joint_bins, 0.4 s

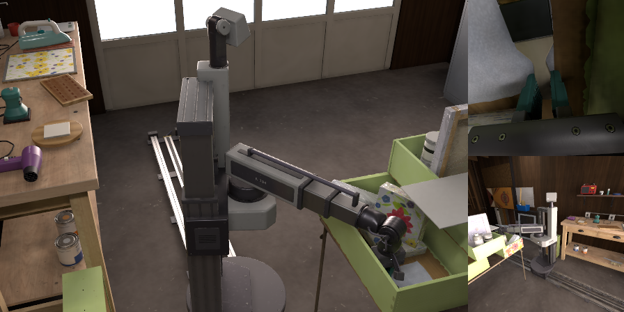R joints 41 75 78 0 -90 36, 470 -360 32, 0 1 -100, -97 -23 -1, 15. Torso joints 445. Base. Camera -21 -1465 1241, 1 83 -56, 100 -3 -1

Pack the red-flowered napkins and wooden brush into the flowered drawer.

128 128 128 128 128 128 120 127 128 128 128
